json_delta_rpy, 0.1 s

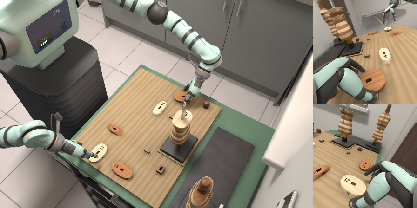R 402 -222 67, 2 45 -89, 100 -5 0, 45, tips 13 0 104, 13 79 105, 6 36 63. L 559 204 29, -41 -20 -89, -44 90 0, 33, tips 13 -7 105, 13 -69 105, 6 -36 59. Base. Camera 856 -448 983, -32 48 -82, 83 55 -1

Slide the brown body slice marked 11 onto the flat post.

{"left": {"position": {"x": 2.4, "y": -3.9, "z": 12.4}, "rotation": {"roll": -0.1, "pitch": -0.2, "yaw": 1.9}, "grip": 0.23}}
